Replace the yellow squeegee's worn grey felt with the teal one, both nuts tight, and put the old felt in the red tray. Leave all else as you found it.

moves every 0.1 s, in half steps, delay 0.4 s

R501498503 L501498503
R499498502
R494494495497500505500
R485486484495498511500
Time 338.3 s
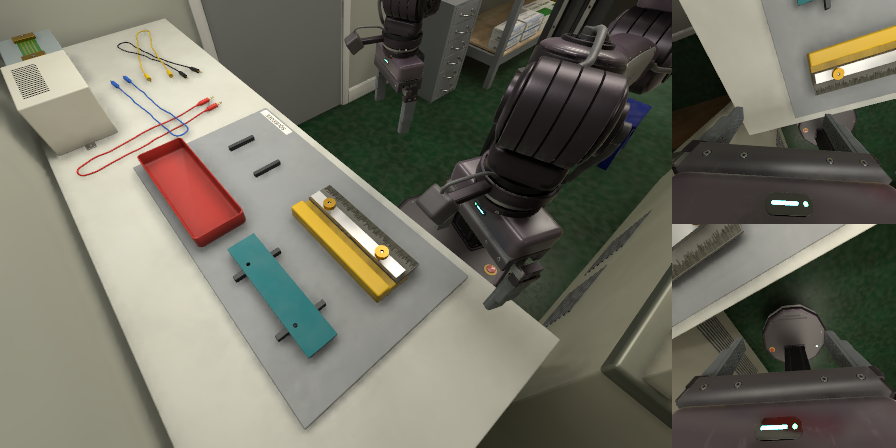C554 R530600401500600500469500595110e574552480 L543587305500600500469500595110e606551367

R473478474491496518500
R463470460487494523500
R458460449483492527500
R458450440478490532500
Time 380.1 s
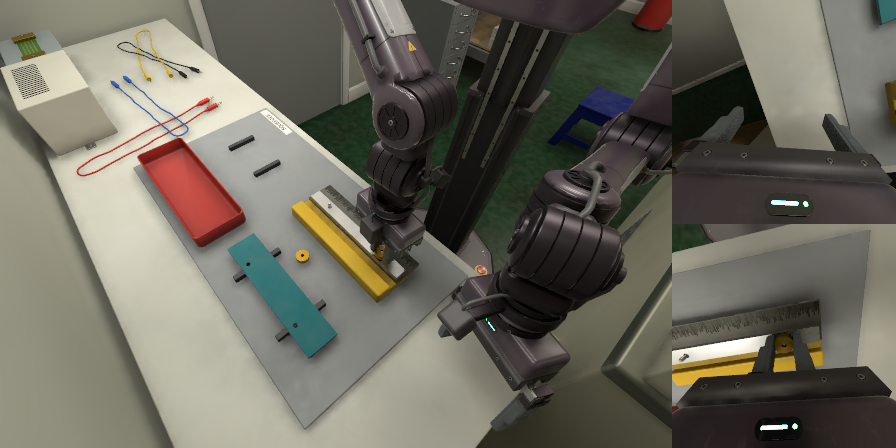C554 R522624330500600500573500431023e494506381 L544610276488596475472521594110e614579350

R499502502498390499500e500508500 Le496496500
R499502502500390500500e503508499
R499502502500390500500e504504497
R499502502498390499500e503500499
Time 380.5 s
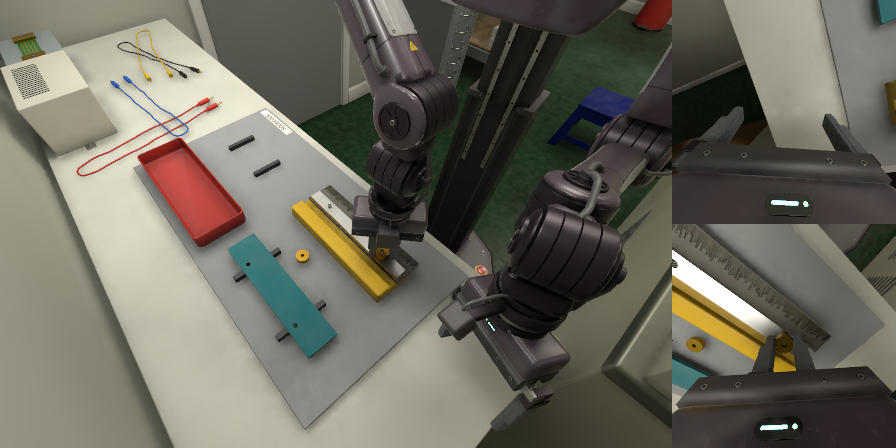C554 R521624330500600500600500508023e494506380 L544609276488596475472521594110e614579350

R499502502498390499500e503504499 Le496496498
R501502503500390500500e501506498
R501502503500388500500
R501502503500396500512
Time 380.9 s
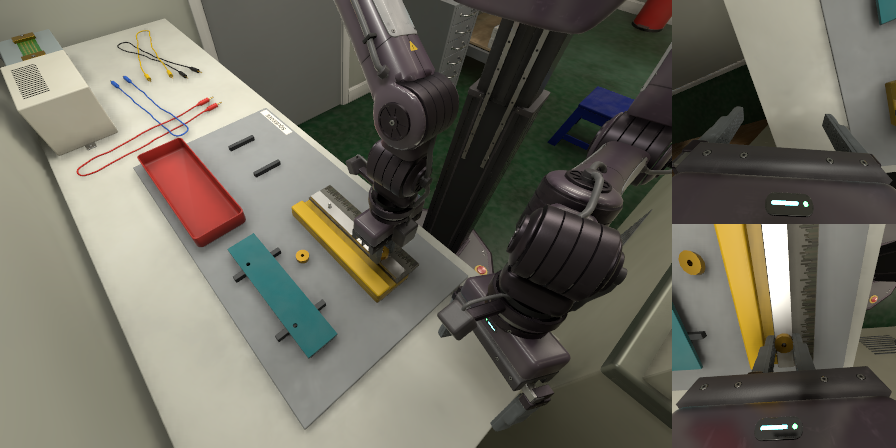C554 R521624330500600500561500579023e494505380 L544609276488596475472521594110e614578350

R501502503500436500500
R501502503500478500500
hold
R499500502500508500500
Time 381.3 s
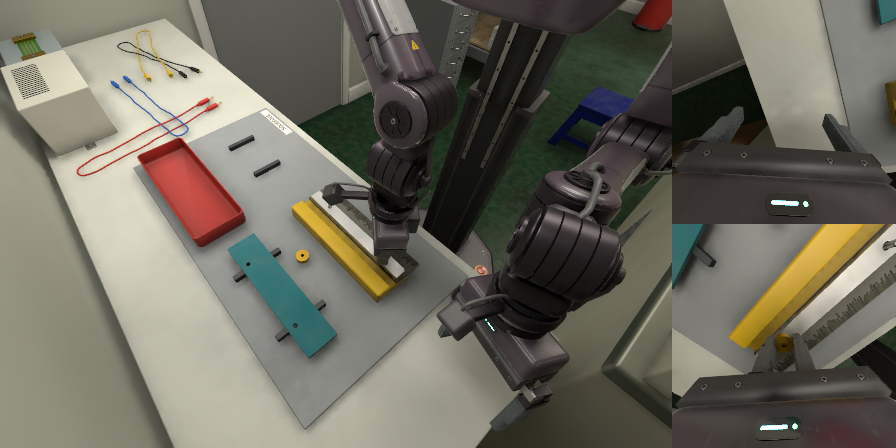C554 R521624330500600500483500599023e496502379 L544610276488596475472521594110e614579350

R499496502500548500500
R501494503500590500500
R500496504500608500500
R498498504499612502500
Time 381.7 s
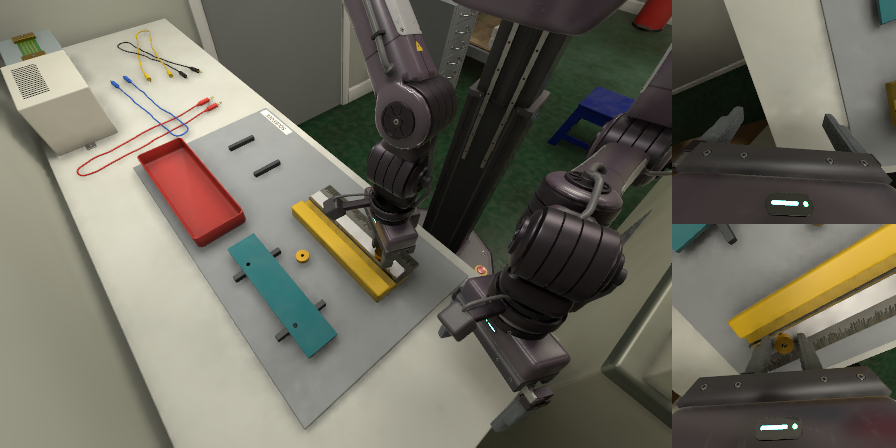C554 R522624330500600501476500597035e497502379 L544610276488596475472521594110e614579350

R499498502499610502500
R501500503500610500500
R501500503500612500500
R501498503500612500500
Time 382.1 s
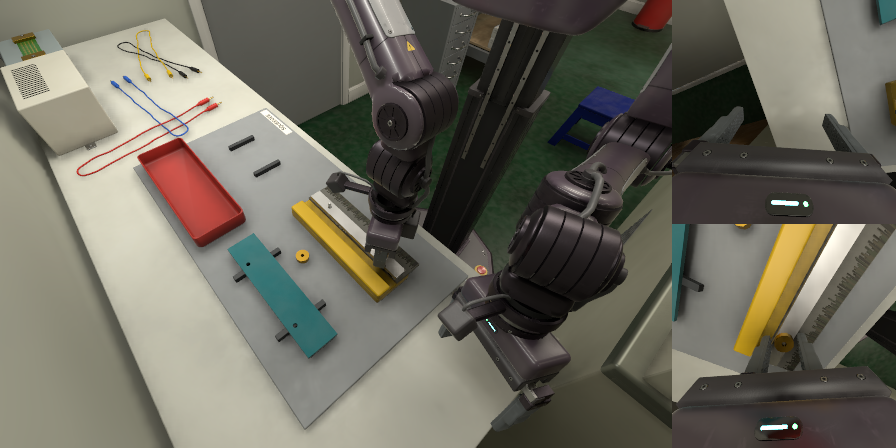C554 R521623330500600500550500587035e492509382 L544610276488596475472521594110e614579350

R499498502498610499500
R499500502500612500500
R500500504500612500500
R503498504500612500500
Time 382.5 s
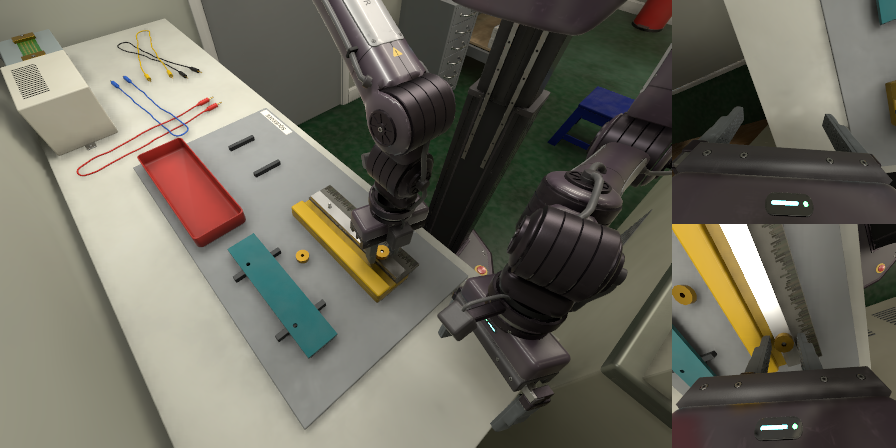C554 R522623330500600501598500519035e489517385 L544610276488596475472521594110e614579350

R501498503500610500500
R499500502500610500500
R499500502500610500500e504514502
R501498503500612500500e504500497
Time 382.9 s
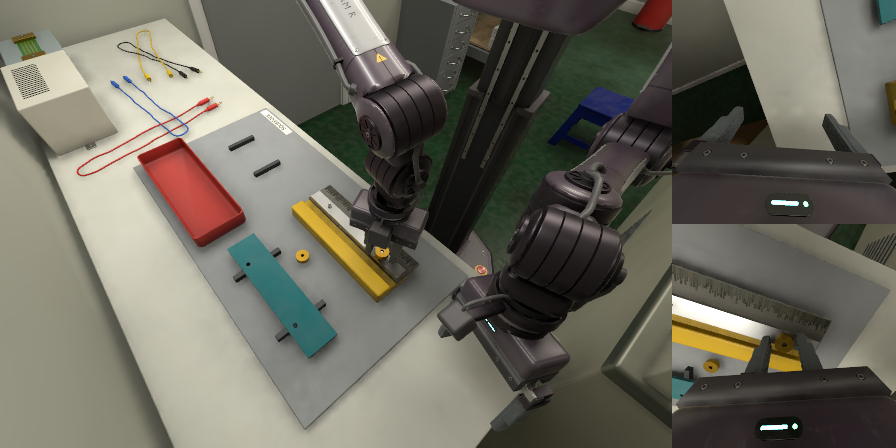C554 R522623330501600500579500438035e487525389 L544610276488596475472521594110e614579350

R501496503500612500500e505500494
R501500503500612500500e504500495
R501500503500612500500e504504497
R501498503500612500500e504502495
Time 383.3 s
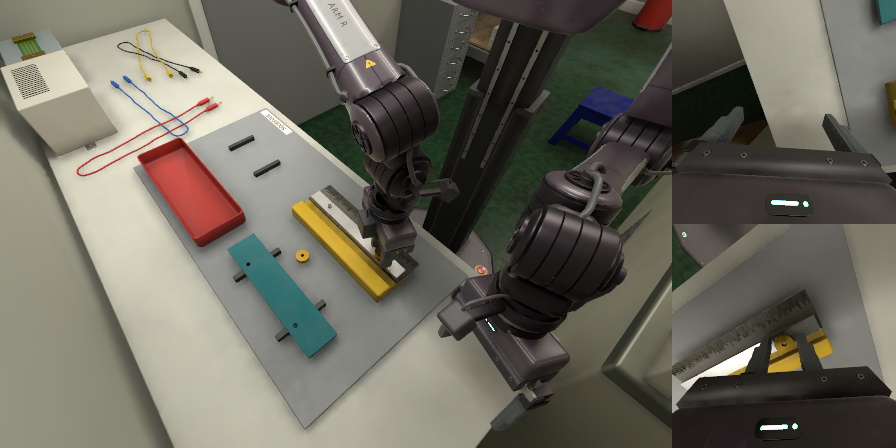C554 R521623330500600500505500400035e487529390 L544610276488596475472521594110e614579350

R500498504500612500500e502498496
R501498503500602500465e502496496
R501498503500564500500
R501498503500522500500
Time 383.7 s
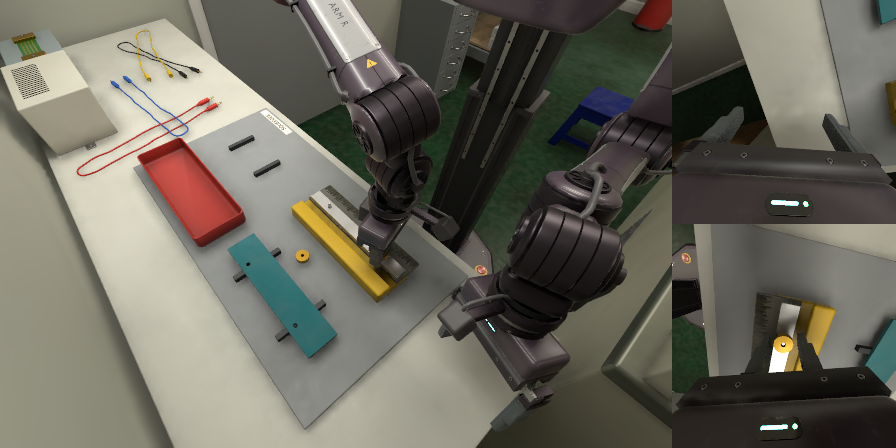C554 R521624330500600500428500431035e487529390 L544610276488596475472521594110e614579350

hold
hold
hold
R499500502500492500500
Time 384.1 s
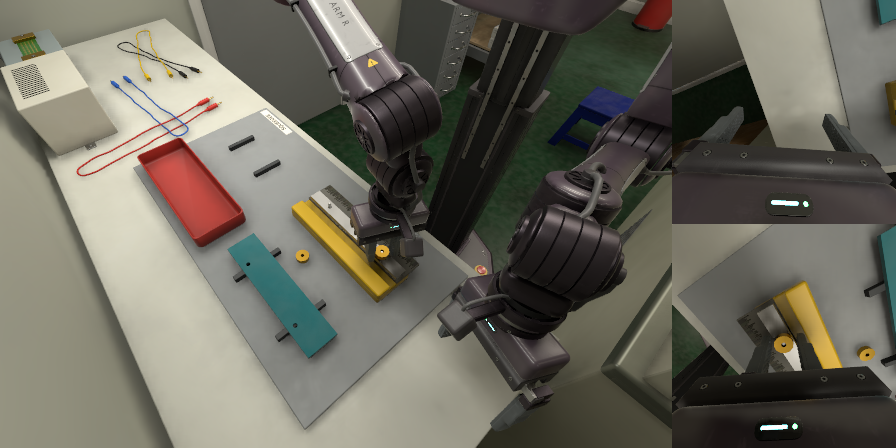C554 R522623330500600500403500474024e487529390 L544610276488596475472521594110e614579350

R499500502500452500500
R499498502500410500500
R499498502500392500500e502466487
R499498502500388500500
R499498502500388500500
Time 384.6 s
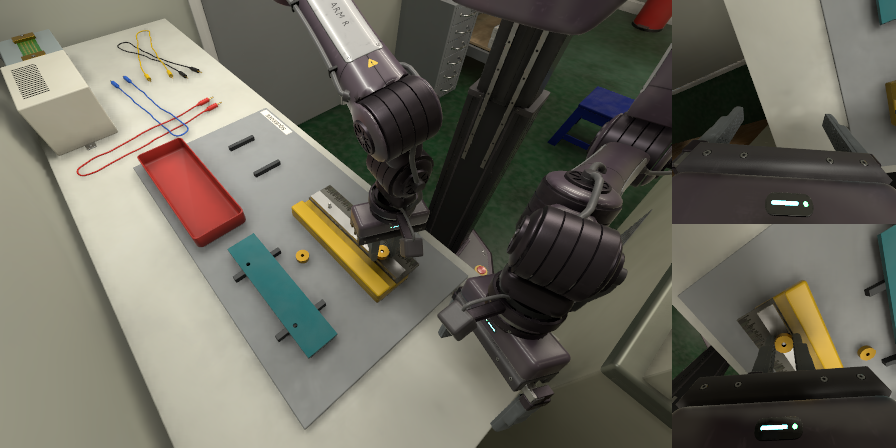C554 R522623330500600500406500467023e487528389 L544610276488596475472521594110e614579350

R499498502500388500500
R499498502500388500500e510466485
R499498502500390500500
R499498502499390502500
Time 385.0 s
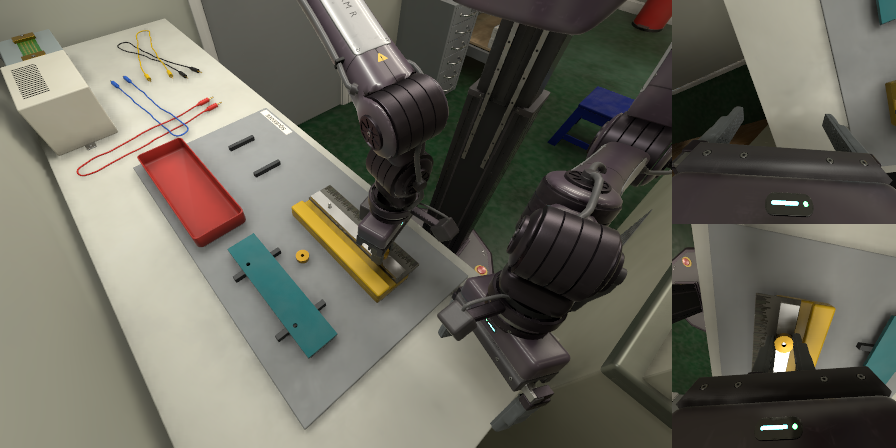C554 R522623330500600500460500408023e488521387 L544610276488596475472521594110e614579350

R501498503499388502500e518462482
R501498503500388500500
R501498503500388500500
R501498503498388499500
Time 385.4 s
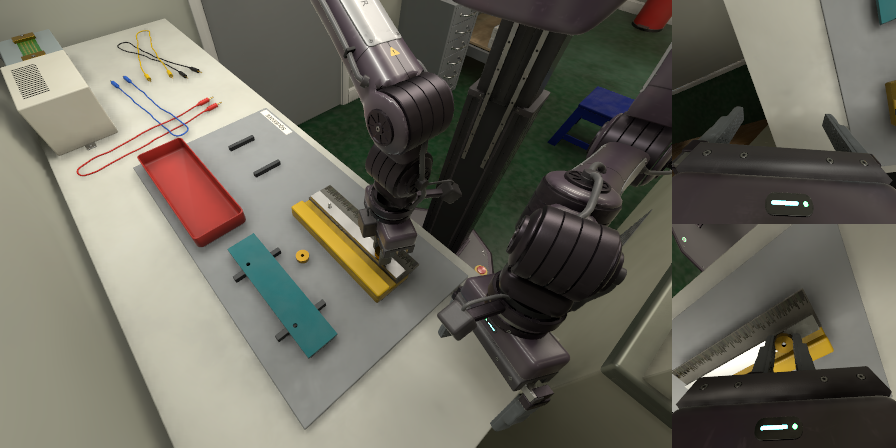C554 R522623330500600500543500410023e490514384 L544610276488596475472521594110e614579350

R501498503498388499500e510486494 Le495496497
R501498503500390500500e502500496
R501498503500390500500e499504497
R501498503498388499500e500504500 Le495498496
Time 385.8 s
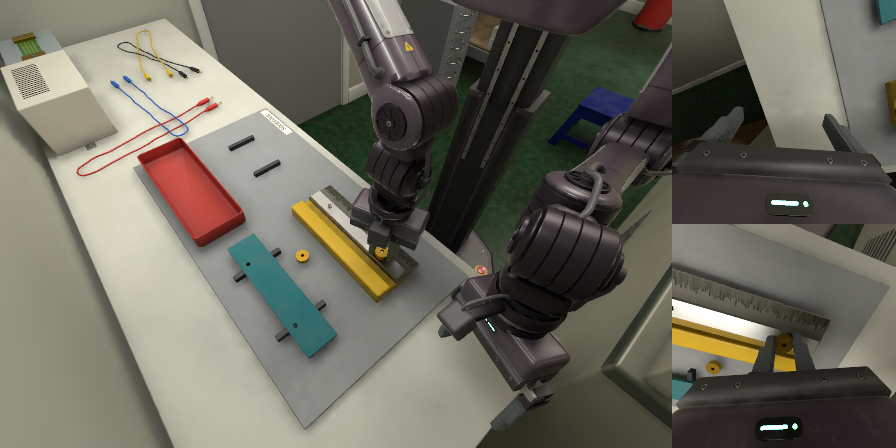C554 R521623330500600500596500473023e494505380 L544610276488596475472521594110e614579350

R501498503498388499500e500504500 Le494498495
R501498503500388500500e503506499
R501498503500388500500e498506499
R501498503500388500500e504496495
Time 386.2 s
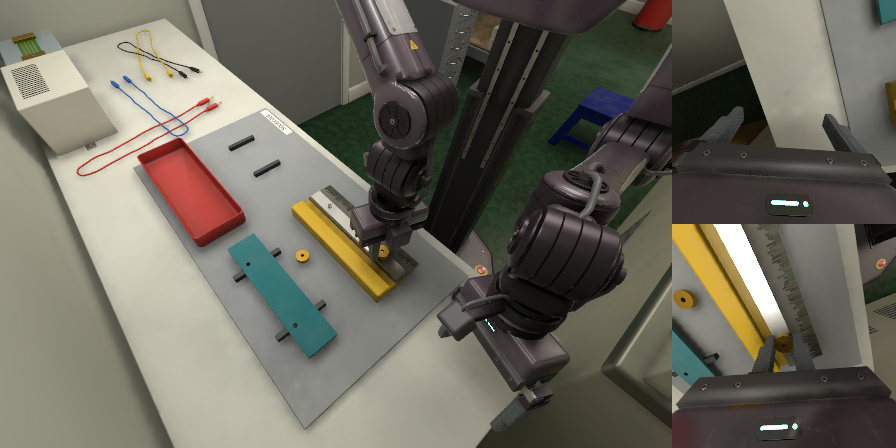C554 R521623330500600500583500555023e494505380 L544610276488596475472521594110e614579350

R501498503500396500512
R501498503500436500500
R501498503500478500500
hold
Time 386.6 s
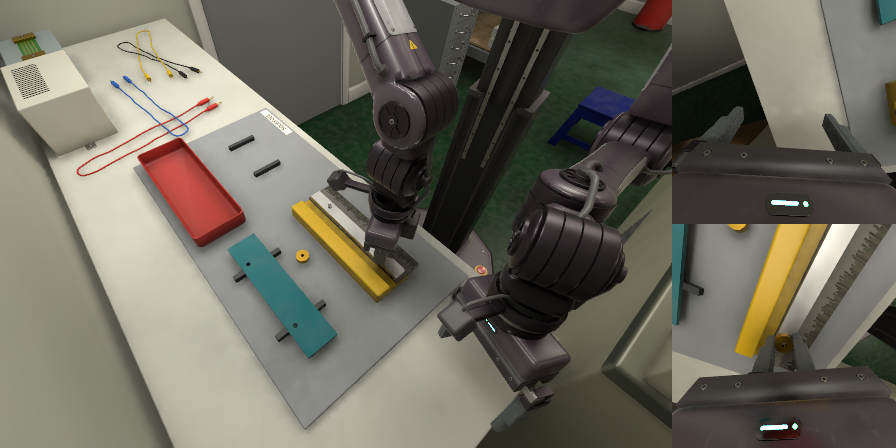C554 R521623330500600500513500599023e494505380 L544610276488596475472521594110e614579350

hold
hold
hold
hold
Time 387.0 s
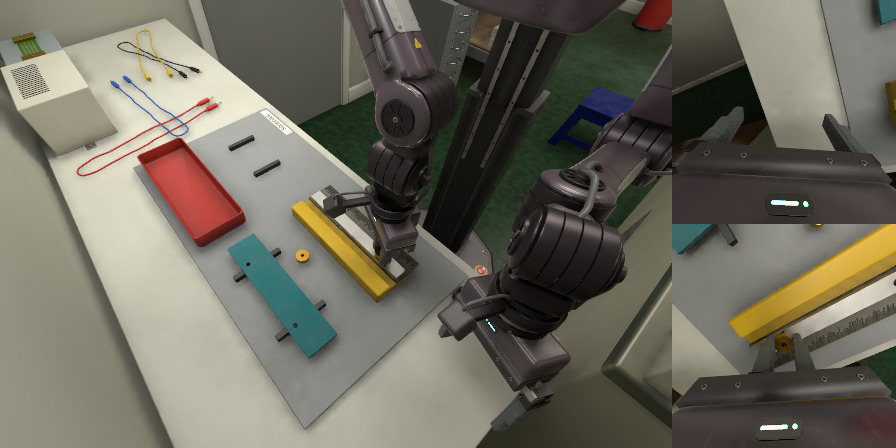C554 R522623330500600500473500596035e496502379 L544610276488596475472521594110e614579350

R499500502500548500500
R499500502500596500500
R498500504500610500500
R498498504498610499500
R500498504500612500500
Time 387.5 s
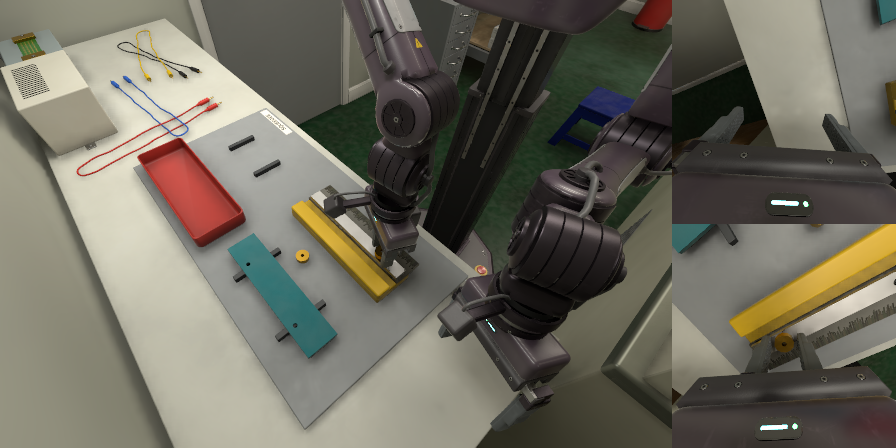C554 R522623330500600500488500599035e495504380 L544610276488596475472521594110e614579350

R501498503500612500500
R501500503500612500500
R501500503500610500500
R499498502500610500500
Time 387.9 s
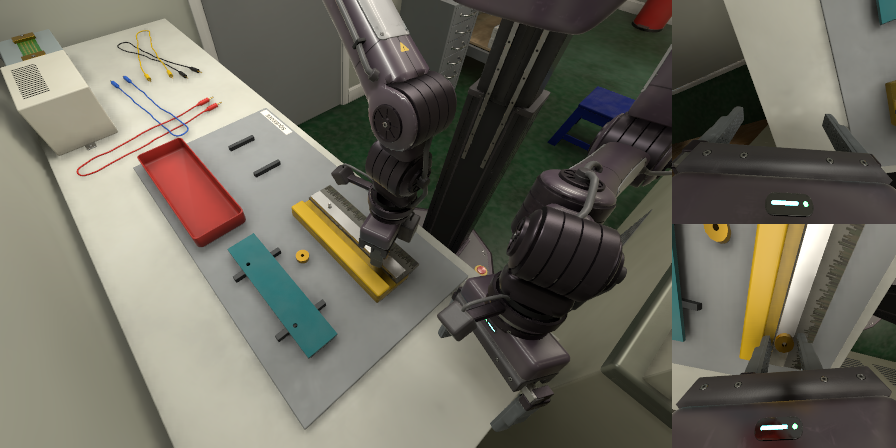C554 R521623330500600500567499574035e490512383 L544610276488596475472521594110e614579350

R498498504500612500500
R500500504500612500500
R501500503500610500500
R501498503502610501500
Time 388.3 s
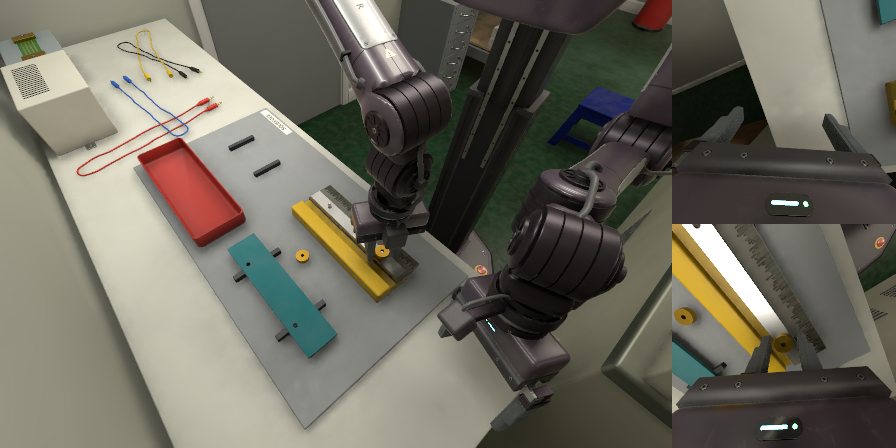C554 R521623330501600500600499498035e488520387 L544610276488596475472521594110e614579350

R501498503502612501500e505522504
R501498503500612500500e503506499
R501498503499610502500e502496496
R502498501499610502500e504500497
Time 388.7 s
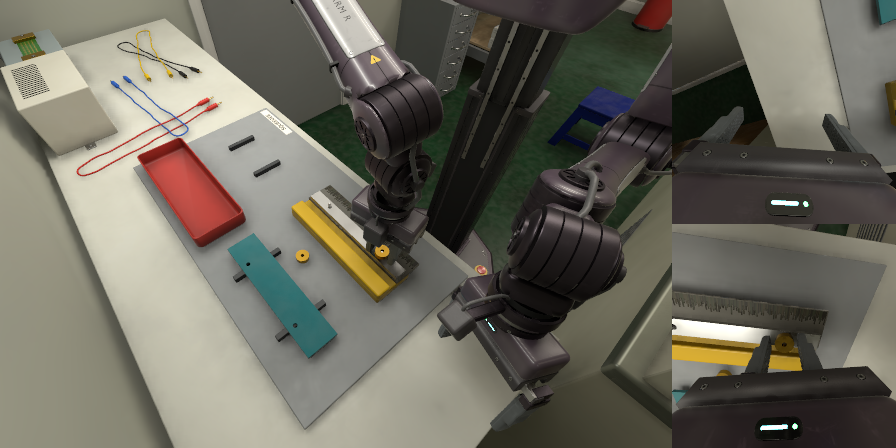C554 R521623330500600500564500423035e487528390 L544610276488596475472521594110e614579350

R501500503500612500500e504500497
R501500503500612500500e502502501
R501498503500610500500e503502499
R501498503500610500500e501496498
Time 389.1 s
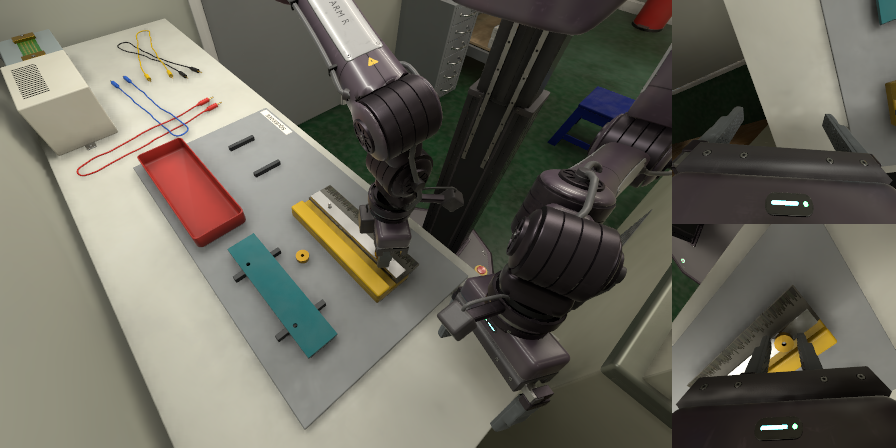C554 R521623330500600500484500401035e487529390 L544610276488596475472521594110e614579350

R499498502500604500465e500498500
R501498503500564500500
R500498504500522500500
hold
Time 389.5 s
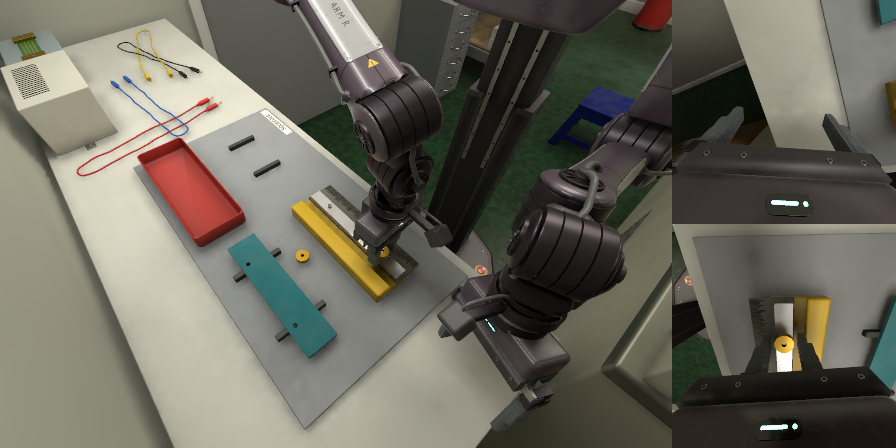C554 R521623330500600500415500447035e487528390 L544610276488596475472521594110e614579350

hold
hold
R500500500500492500500
R500500500500452500500
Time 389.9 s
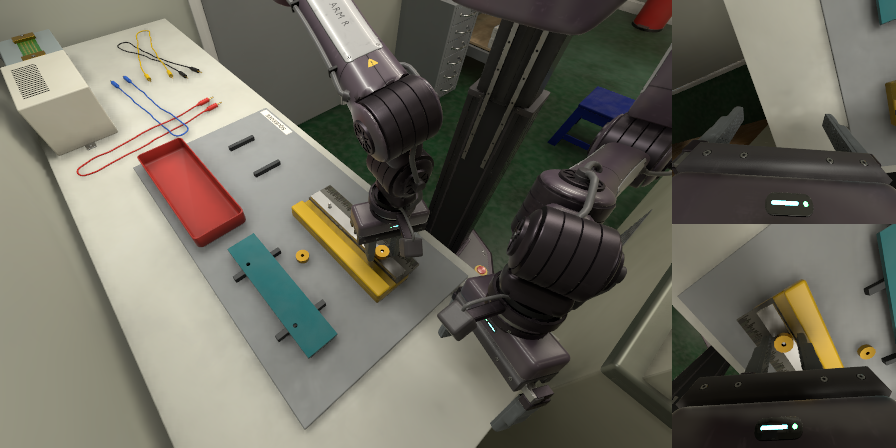C554 R521623330500600500403500474025e487529390 L544610276488596475472521594110e614579350

R500498500498410499500
R502498501498392499500
R502498501500388500500e505466485
R501498503500388500500
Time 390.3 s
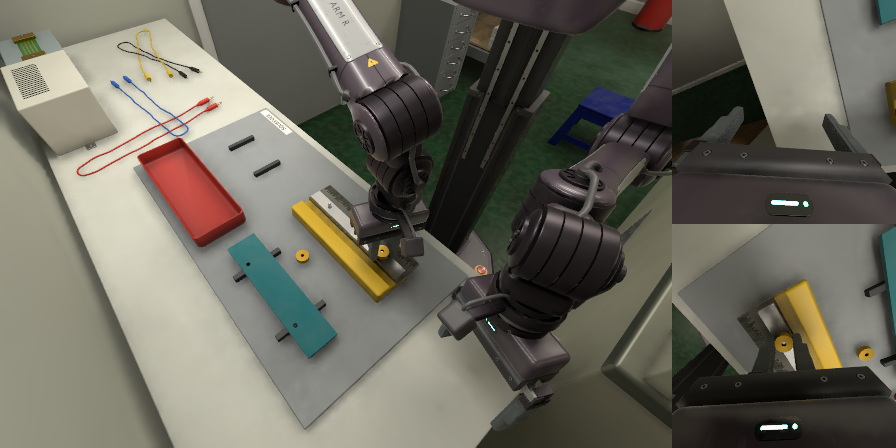C554 R521623330500600500409500459023e488528389 L544609276488596475472521594110e614579350

R501498503500388500500
R501498503500388500500e510466483
R501498503500388500500
R501498503500390500500
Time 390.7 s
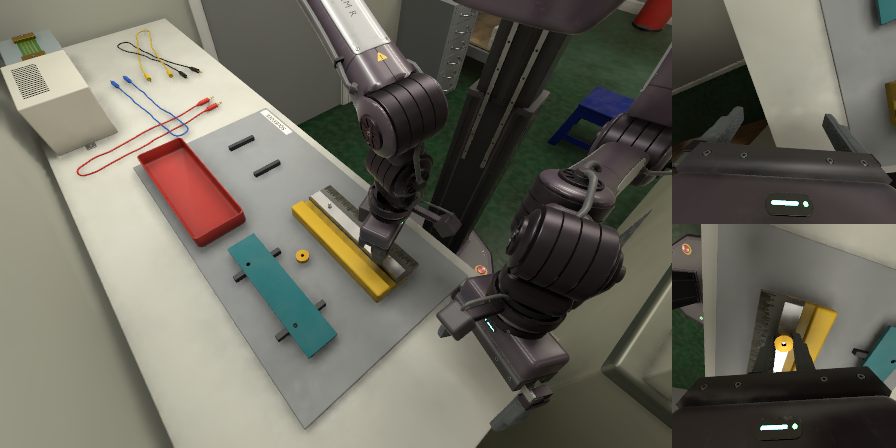C554 R521623330500600500470500405023e488521387 L544610276488596475472521594110e614579350

R501498503500390500500
R501498503500388500500e518464480
R501498503500388500500
R501498503500388500500
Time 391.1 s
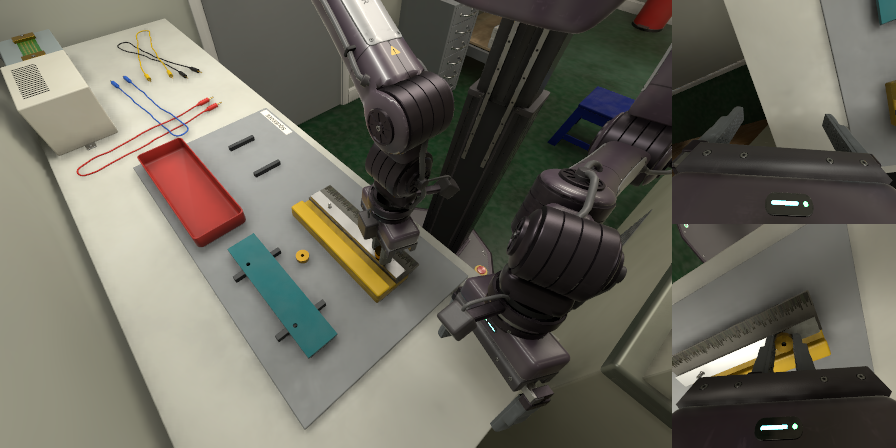C554 R521623330500600500552500415023e490514384 L544610276488596475472521594110e614578350

R501498503500388500500e511484490
R500498504500388500500e504496495
R500498504500390500500e499500497
R500498504500390500500e498504499
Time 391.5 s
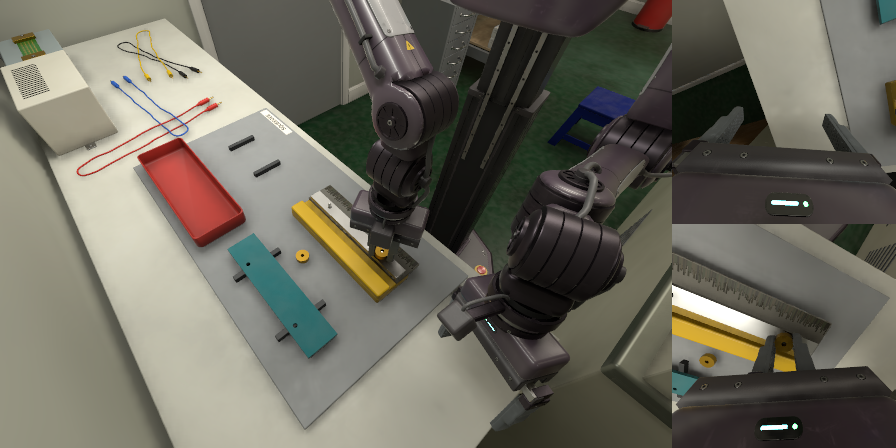C554 R521623330500600500599500484023e494506381 L544610276488596475472521594110e614580349

R499498502500388500500e498506499
R499498502500388500500e501502498
R499498502500390500500e499502497
R499498502500388500500e504498497
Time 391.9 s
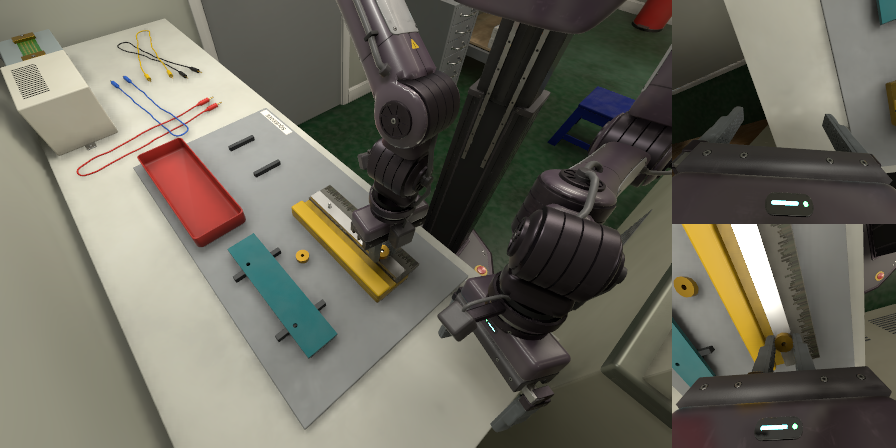C554 R522623330500600500577500564023e494505380 L544610276488596475472521594110e614579350

R499498502500396500512
R499498502500436500500
R499498502500478500500
hold
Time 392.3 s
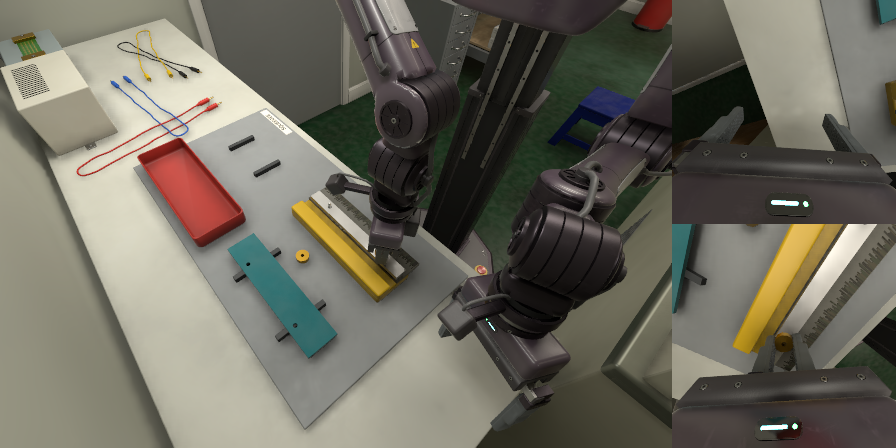C554 R522623330500600500502500600023e494505380 L544610276488596475472521594110e614579350

R500500504500508500500
R500500504500548500500
R501498503500590500500
R499498502500608500500
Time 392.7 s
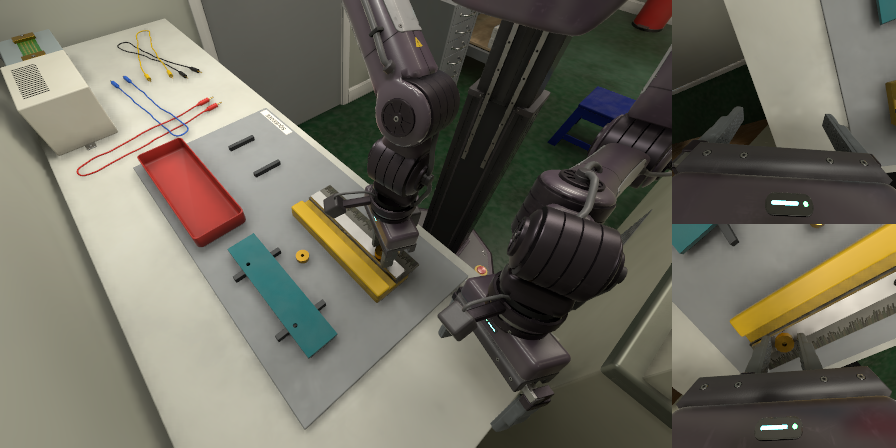C554 R522623330500600500474500596035e496502379 L544610276488596475472521594110e614579350

R498500504500610500500
R500500504498612499500
R501498503498612499500
R499498502500612500500
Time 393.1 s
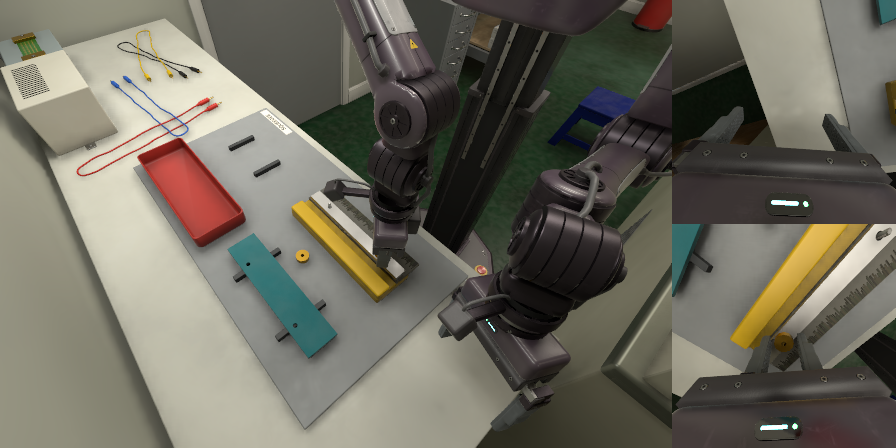C554 R522623330500600500530500595035e492508381 L544610276488596475472521594110e614579350

R499500502502610501500
R501500503500610500500
R501498503500612500500
R500498504500612500500
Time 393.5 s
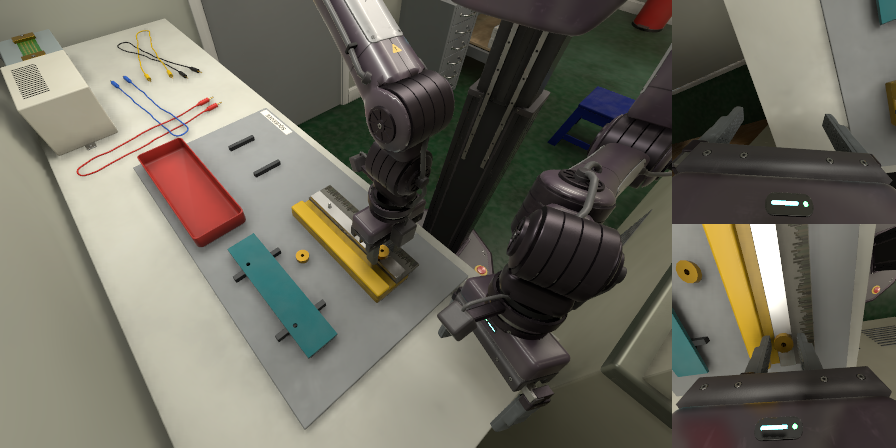C554 R521623330500600500592500540035e488516385 L544610276488596475472521594110e614579350

R501498503500612500500
R499498502500612500500
R501500503500612500500e505520504
R501500503500610500500e505506498
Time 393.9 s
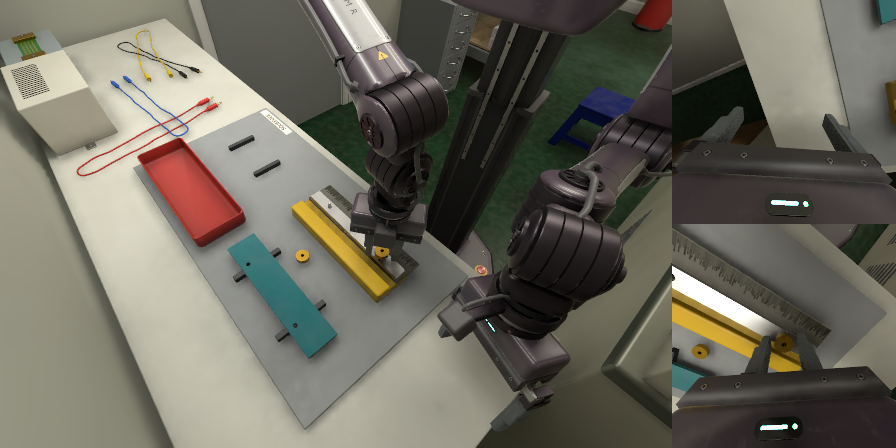C554 R521623330501600500590500457035e487524388 L544610276488596475472521594110e614579350

R501498503500610500500e503494495
R501498503500612500500
R501498503500612500500e504502497
R500500504502612501500e504496495
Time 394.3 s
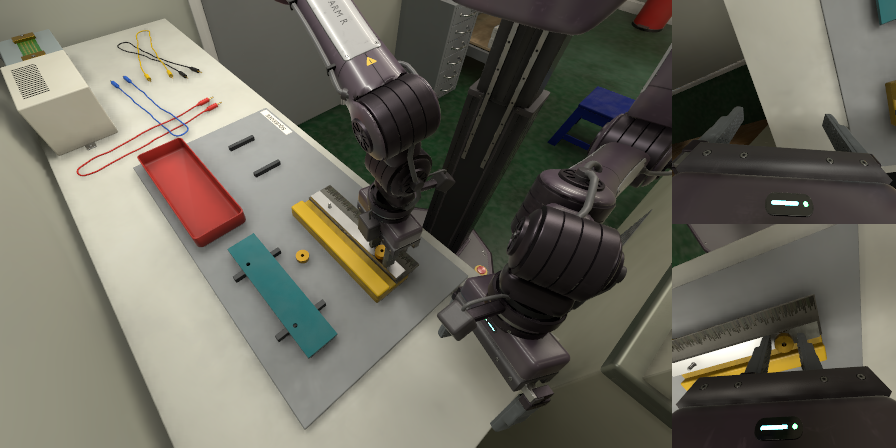C554 R521623330500600500526500403035e487528390 L544610276488596475472521594110e614579350

R499498502500610500500e504500495
R501500503500610500500e501496498
R501498503500604500465
R501498503500564500500
